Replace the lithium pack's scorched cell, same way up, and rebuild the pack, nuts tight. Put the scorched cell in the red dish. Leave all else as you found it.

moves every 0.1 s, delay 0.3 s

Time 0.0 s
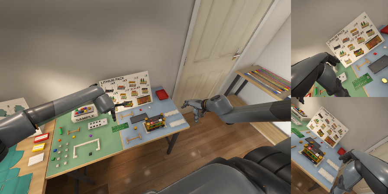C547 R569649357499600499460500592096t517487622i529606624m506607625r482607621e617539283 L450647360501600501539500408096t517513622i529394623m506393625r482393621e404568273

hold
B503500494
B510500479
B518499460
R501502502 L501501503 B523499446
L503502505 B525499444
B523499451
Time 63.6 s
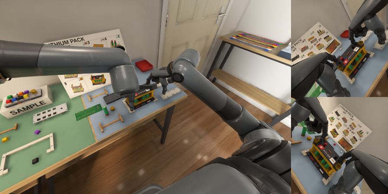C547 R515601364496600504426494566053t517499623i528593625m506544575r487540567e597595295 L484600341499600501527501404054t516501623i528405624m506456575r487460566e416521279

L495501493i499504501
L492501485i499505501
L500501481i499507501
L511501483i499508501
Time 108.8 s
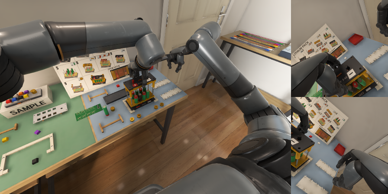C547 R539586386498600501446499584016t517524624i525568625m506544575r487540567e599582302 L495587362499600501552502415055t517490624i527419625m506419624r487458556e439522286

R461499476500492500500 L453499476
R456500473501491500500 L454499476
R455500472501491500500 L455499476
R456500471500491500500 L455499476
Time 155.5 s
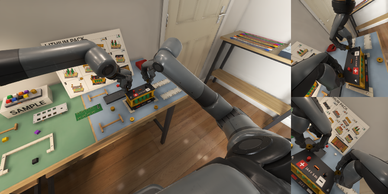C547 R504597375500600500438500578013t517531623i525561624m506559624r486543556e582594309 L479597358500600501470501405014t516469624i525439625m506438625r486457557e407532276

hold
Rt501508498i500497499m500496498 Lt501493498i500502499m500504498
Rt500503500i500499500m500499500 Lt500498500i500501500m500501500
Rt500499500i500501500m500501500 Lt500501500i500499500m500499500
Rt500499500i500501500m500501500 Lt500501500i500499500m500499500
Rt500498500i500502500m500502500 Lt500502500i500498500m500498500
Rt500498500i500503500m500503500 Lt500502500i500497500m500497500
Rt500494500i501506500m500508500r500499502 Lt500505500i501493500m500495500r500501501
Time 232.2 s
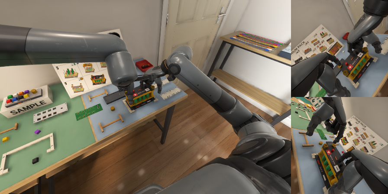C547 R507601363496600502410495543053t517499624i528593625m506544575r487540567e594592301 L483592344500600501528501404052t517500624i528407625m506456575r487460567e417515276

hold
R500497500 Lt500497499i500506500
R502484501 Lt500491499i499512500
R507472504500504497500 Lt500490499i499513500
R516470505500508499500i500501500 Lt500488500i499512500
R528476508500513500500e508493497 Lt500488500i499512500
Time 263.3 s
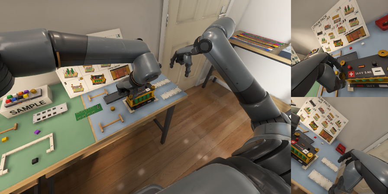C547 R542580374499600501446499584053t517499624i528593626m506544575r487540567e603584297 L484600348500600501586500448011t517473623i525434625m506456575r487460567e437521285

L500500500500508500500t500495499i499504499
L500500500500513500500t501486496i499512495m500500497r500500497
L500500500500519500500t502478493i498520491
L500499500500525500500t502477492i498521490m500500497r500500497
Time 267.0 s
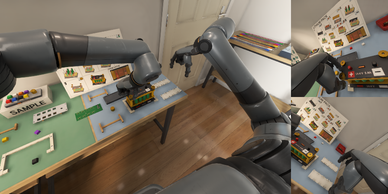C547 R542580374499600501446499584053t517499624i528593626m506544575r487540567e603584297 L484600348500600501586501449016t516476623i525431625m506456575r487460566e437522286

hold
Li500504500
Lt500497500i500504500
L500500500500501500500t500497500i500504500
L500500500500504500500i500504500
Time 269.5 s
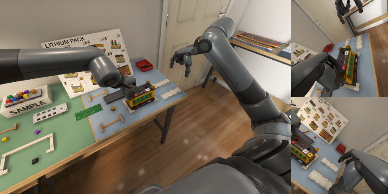C547 R542580374499600501446499584053t517499624i528593626m506544575r487540567e603584297 L484600349500600501468501405005t515469623i525439624m506455564r487458557e407526274

L499500499500480500500t501501500i500498500
L499500499500470500500t501502500i500498500
L500499499500462501500t501503500i500498500e532483511
L500499499500457501500t500504500i500496500
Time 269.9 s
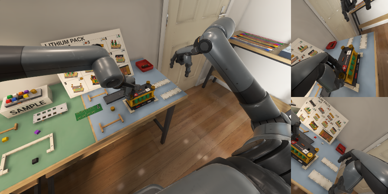C547 R542580374499600501446499584053t517499624i528593626m506544575r487540567e603584297 L484600349501600501482501402007t514471623i525438624m506456564r487458557e409524275

L501499498500456500500
L501500498500457500500t501502500m500500504r500500503
L500500499500458501500m500500506r500501505
L501500499500466501500t502501501i500499501m500501507r500501506
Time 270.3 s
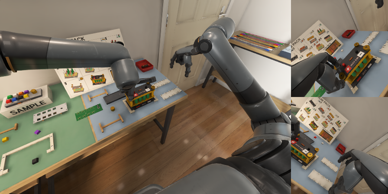C547 R542580374499600501446499584053t517499624i528593626m506544575r487540567e603584297 L483600349501600501538500408012t515474623i525434624m506456564r487459558e421518279

L501500499500475500500m500500506r500501505
L500500499500486500500i500499500m500500505r500500504
hold
Lr500500502
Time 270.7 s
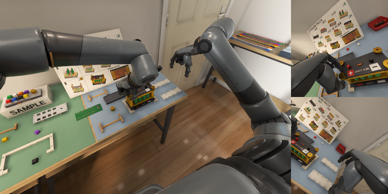C547 R542581374499600501446499584053t517499624i528593626m506544575r487540567e603584296 L484600348500600501582500442015t516476623i525432625m506457570r487460563e435520284

Lm500500501
hold
hold
Lt500494500i499504500
L500500500500501500500
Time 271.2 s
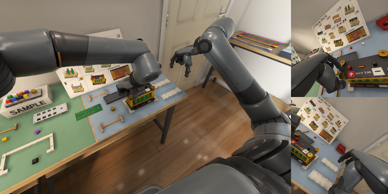C547 R542580374499600501446499584053t517499624i528593626m506544575r487540567e603584297 L484600348500600501586500449015t517476624i525432625m506457575r487460567e438521286

hold
Li499504500
Lt500501500i499504500
L500499500500501500500i500502500
L500500500500504500500t501490498i499507498m500500499r500500499
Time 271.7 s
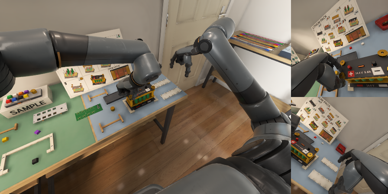C547 R542580374499600501446499584053t517499624i528593626m506544575r487540567e603584297 L484600348500600501586500448009t517471624i525435625m506457575r487460567e437521286

L500500500500508500500t502481494i499514494m500500497r500500497
L500500500500513500500i499515494
L499499500500519500500t502483495i499516494m500500497r500500497
L499499500500525500500t503487497i499513496m500500497r500500497
L499499501500529500500t503490498i499510497m500500497r500500497
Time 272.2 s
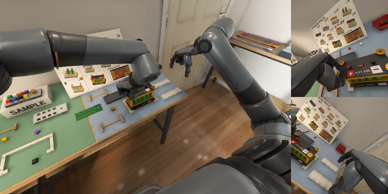C547 R542581374499600501446499584053t517499624i528593626m506544575r487540567e603584296 L484600348500600501582500443006t516470624i525438625m506456574r487460566e436521285

L499499501500531500500t504487497i499512496m500500497r500500497
L499500501500531500500t504484495i499514495m500500497r500500497
L499500501500531499500t504482494i499516494m500500497
L500500501500531499500t504480493i498518493m500500497r500499498
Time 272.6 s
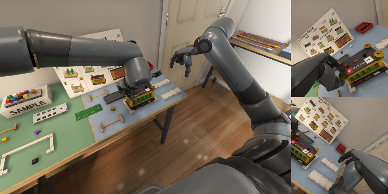C547 R542580374499600501446499584053t517499624i528593626m506544575r487540567e603584297 L484600348500600501557501418005t515469623i525438624m506456570r487460562e428518282

L500500501500531500500t505478492i498520491m500500497r500499498
L500500501500531500500t505477492i498521491m500499498
L500500501500528499500r500499499
L500500501500523499500t506478492m500499499
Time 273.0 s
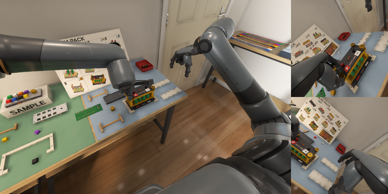C547 R542580374499600501446499584053t517499624i528593626m506544575r487540567e603584297 L484600349500600501513501401005t515468623i525439624m506456566r487460559e417520278

L500500501500514500500
hold
Lt506480494i498518493r500499499
Lt506487496i499512496
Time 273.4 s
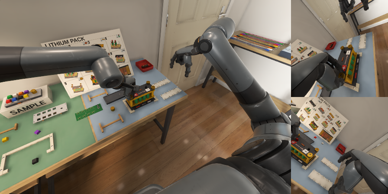C547 R542580374499600501446499584053t517499624i528593626m506544575r487540567e603584297 L484600349500600501472501404005t514468623i525439624m506455564r487458557e408525275

L500500500499501499500t506484495i499515495
L500500500499505499500t505490497i499509497
L501500500500509500500
L501500500500513500500
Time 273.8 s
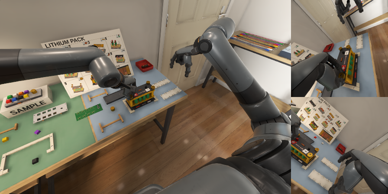C547 R542580374499600501446499584053t517499624i528593626m506544575r487540567e603584297 L484600349500600501468501405005t515469623i525439624m506455563r486457556e407526275

L501500500500515500500
L501500500500512500500
L501500500500507500500e499503500
L501500499500504500500
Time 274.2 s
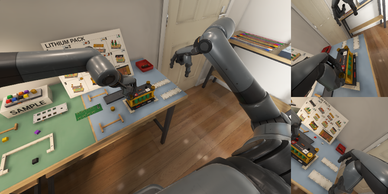C547 R542580374499600501446499584053t517499624i528593626m506544575r487540567e603584297 L484600349500600501456501410007t517470623i525438625m506455563r486457556e405529274

Lt502487497i499510497
hold
L500500500
hold
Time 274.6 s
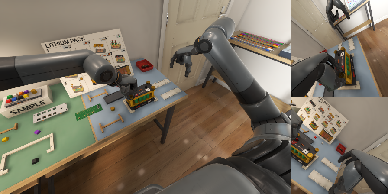C547 R542580374499600501446499584053t517499624i528593626m506544575r487540567e603584297 L484600349500600501445501416007t518470624i525438625m506455563r486457556e404531274

Lt502489497
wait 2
Lt501494499i500505499
Lt501500500i500501500
Lt500501500i500499500
Lt500501500i500498500
Lt500502500i500498500
Lt500502500i500497500
Lt500505500i500494500m500501504r500501504
Li501494500m500500506r500501505
Lt500502500i501494500m500500506r500500506
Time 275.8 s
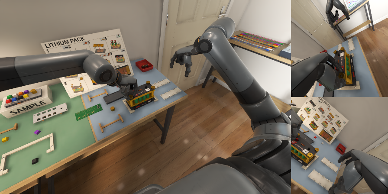C547 R542580374499600501446499584053t517499624i528593626m506544575r487540567e603584297 L484600349500600501445501417011t517473624i525436625m506455563r486457556e404532274

Lm500500506r500501506
L500500500500499500500m500500505
L500500500500496500500m500501504r500502504
L500500500500491500500r500501502
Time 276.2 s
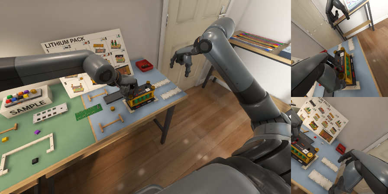C547 R542580374499600501446499584053t517499624i528593626m506544575r487540567e603584297 L484600349500600501445501417018t517476624i526429625m506456569r487458562e404532274

L499500500500485500500i500501500
L499500499500477500500m500500501
L499500499500467500500i500502500
L500500499500460501500i500502500
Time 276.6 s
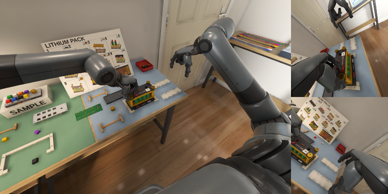C547 R542580374499600501446499584053t517499624i528593626m506544575r487540567e603584297 L484600349501600501453501412017t517476624i526428625m506457574r487460566e405530274

L499500500500458501500
L499500500500458500500
L499500500500458500500
L500500499500458500500
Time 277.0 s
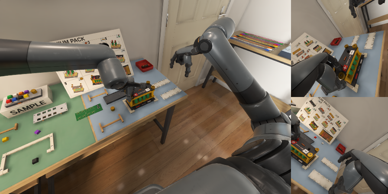C547 R542580374499600501446499584053t517499624i528593626m506544575r487540567e603584297 L484600349500600501502501400016t517476624i525432625m506456575r487460566e413520276

L502499498500458500500
L502500498500463501500
L502500499500472501500
L500500499500482500500
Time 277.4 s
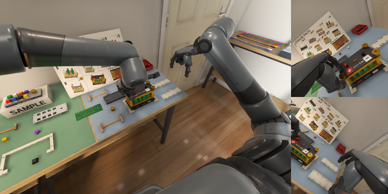C547 R542580374499600501446499584053t517499624i528593626m506544575r487540567e603584297 L483600349501600501560500420016t517476624i525431625m506456575r487460566e427517281

L500500499500491500500
hold
hold
hold
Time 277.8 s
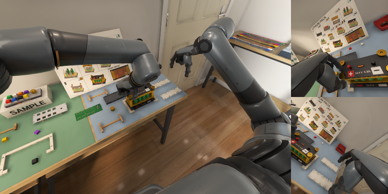C547 R542580374499600501446499584053t517499624i528593626m506544575r487540567e603584296 L484600348500600501585501448016t517476624i525431625m506456575r487460566e437520285

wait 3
Lt500494499i500504500
hold
Li500504500
Lt500497500i500504500
Lt500497500i500504500
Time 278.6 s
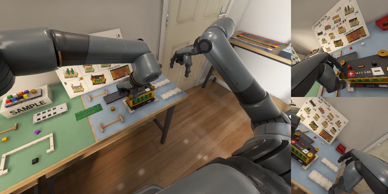C547 R542580374499600501446499584053t517499624i528593626m506544575r487540567e603584297 L484600348500600501586501449015t517475624i525432625m506456575r487460566e438521285

L500500500500501500500t500501500i500501500
L500500500500504500500t501493498i500508497m500500498r500500499
L500500500500508500500t502484495i499516494m500500497r500500497
L499500500499515500500t502478492i498521491
L499499500499521500500m500500497r500500497
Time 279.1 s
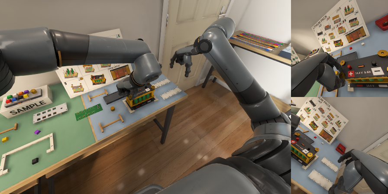C547 R542580374499600501446499584053t517499624i528593626m506544575r487540567e603584297 L484600348500600501585501448008t517471624i525436625m506456575r487460566e438520285

L499499500500526500500t502481494i499518493m500500497r500500497
L498499499500531499500t503480493i499520492m500500497r500500497
L497500499500534499500m500500497r500500497
L497500500500533500500t503479493m500500497r500500497
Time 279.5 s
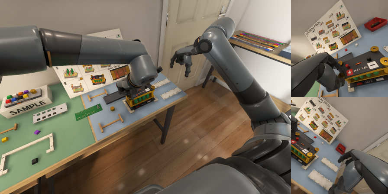C547 R542581374499600501446499584053t517499624i528593626m506544575r487540567e603584296 L484600348500600500573501431004t516468623i525439624m506456572r487460563e433519284

L498500500500534500500m500500497
L498500501500532500500
L497500501500525500500m500500497r500499498
L497500501500516500500
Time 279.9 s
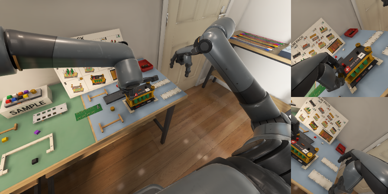C547 R542580374499600501446499584053t517499624i528593626m506544575r487540567e603584297 L484600349500600501532501405004t517468623i525439624m506456568r487460560e422518280

L497501501500512500500e491502496
L498501501500511500500m500499499r500498499
L500500500500498500500
hold
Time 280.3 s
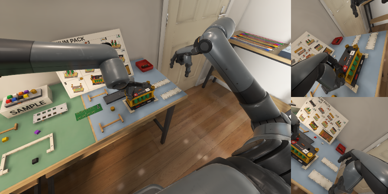C547 R542580374499600501446499584053t517499624i528593626m506544575r487540567e603584297 L484600349500600501496501400004t517468623i525439624m506456564r487459557e413520277

hold
hold
hold
Lt501484495i499515495
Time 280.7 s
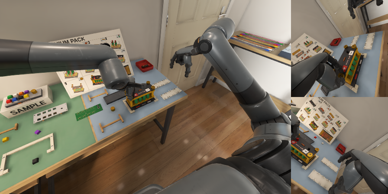C547 R542581374499600501446499584053t517499624i528593626m506544575r487540567e603585296 L485600349500600501493501400004t517468623i525440624m506455563r486457556e413520276

Lt500494499i499505499
Lt500501500i500499500
L499500500t500501500
Lt500501499i500498499
Lt500501500i500498500
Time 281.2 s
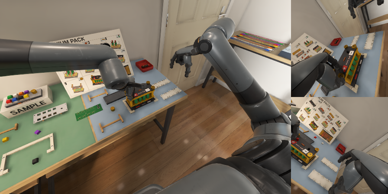C547 R542581374499600501446499584053t517499624i528593626m506544575r487540567e603585297 L484600349500600501494501400005t517469623i525439625m506455563r486457556e413520276

Lt500506500i501494500m500500502r500501502
Lt500507500i501494500m500501506r500501505
Lt500505500m500500506r500503506
Li500498501m500500506r500502507
Lm500500506r500501505
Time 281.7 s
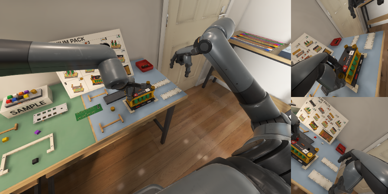C547 R542581374499600501446499584053t517499624i528593626m506544575r487540567e603585296 L484600349500600501493501400011t517472623i525435624m506455564r486457557e413520276

L500499500i500498501r500500504
L500497500
L500490501500499500500m500500501
L499484501500496500500m500500501
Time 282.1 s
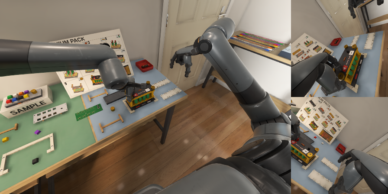C547 R542581374499600501446499584053t517499624i528593626m506544575r487540567e603585297 L484600349500600501493501400017t517477623i525431625m506456572r487460564e413520276

L498487503500490500500
L496494505500485500500
L496499505500483500500i500501500
L496500506500482500500
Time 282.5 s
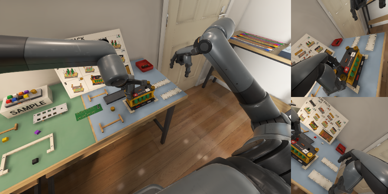C547 R542581374499600501446499584053t517499624i528593626m506544575r487540567e603585296 L484596349500600501496501400018t517477623i526430625m506456574r487460566e413518275

L496501505500482500500
L496500505500482500500
L497500505500483501500
L497500505500483501500
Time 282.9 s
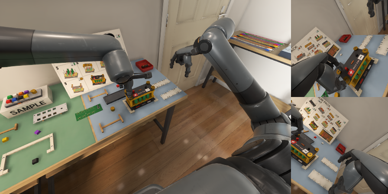C547 R542581374499600501446499584053t517499624i528593626m506544575r487540567e603585296 L483595351500600501520500402018t517477623i526430625m506456575r487460566e418516277

L496500505500482500500
L496500505500482500500
L496500505500482500500
L496500505500483500500
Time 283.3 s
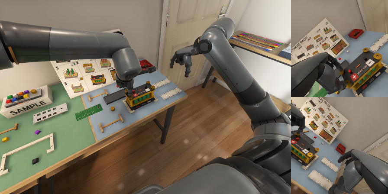C547 R542581374499600501446499584053t517499624i528593626m506544575r487540567e603584296 L481595353500600500546500411018t517477623i526431625m506456575r487460566e425516280

L496500506500483500500
L496500505500483500500
L497501505500484500500
L497500504500486501500
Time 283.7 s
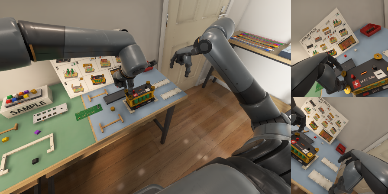C547 R542581374499600501446499584053t517499624i528593626m506544575r487540567e603584296 L479595356500600500568500427018t517477623i526431625m506456575r487460566e431518283

L498500502500491501500
L499500501500496500500
hold
hold
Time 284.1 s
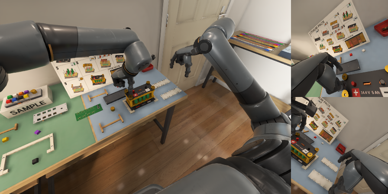C547 R542581374499600501446499584053t517499624i528593626m506544575r487540567e603584296 L478595358500600500584500445018t517477623i526431625m506456575r487460566e436521285

hold
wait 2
L500505500
L500510500
L500513500500500501500
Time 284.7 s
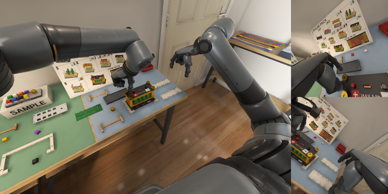C547 R542581374499600501446499584053t517499624i528593626m506544575r487540567e603585296 L477595358500600500586500448018t517477623i526431625m506456575r487460566e437521285

L500511501
L500506500
hold
hold
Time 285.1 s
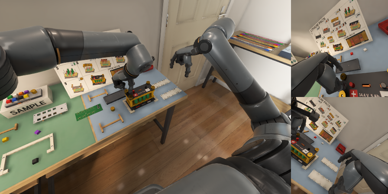C547 R542581374499600501446499584053t517499624i528593626m506544575r487540567e603585296 L478599358500600500586500448018t517477623i526431625m506456575r487460566e438523286

hold
L500500500500501500500t500498500i500503500
L500500500500502500500t500496500i500506500
Lt500496500
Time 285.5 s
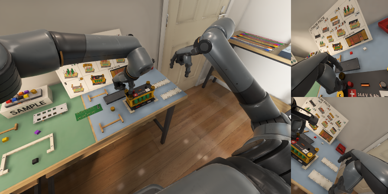C547 R542581374499600501446499584053t517499624i528593626m506544575r487540567e603585296 L477601358499600500586501448018t517477623i526431625m506456575r487460566e438524286

Lt500496500i500506500
Lt500496500i500506500
L500500500500501500500i500502499
L500500500500504500500t499500500i500503499
